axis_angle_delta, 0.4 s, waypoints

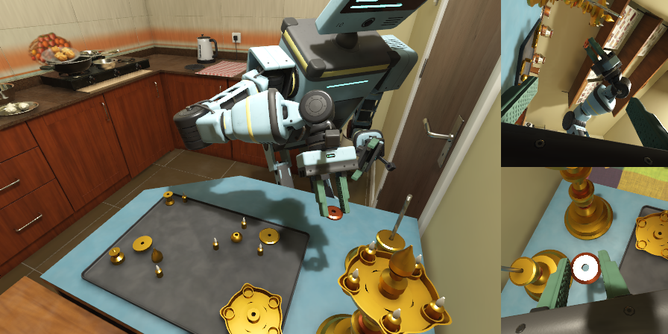R 566 -336 214, 63 -11 -77, -19 -98 -1, 35. L 348 -37 122, 54 -82 21, 2 26 96, 110. Base. Camera 858 -633 578, -77 31 -56, 38 93 -1

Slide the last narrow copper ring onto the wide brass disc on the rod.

right position: 4.5 10.4 6.6; rotation: 0.01 -0.03 1.00 6.0; gripper: 0.0
left position: 0.0 0.0 0.0
base: 0.0 0.0 0.0
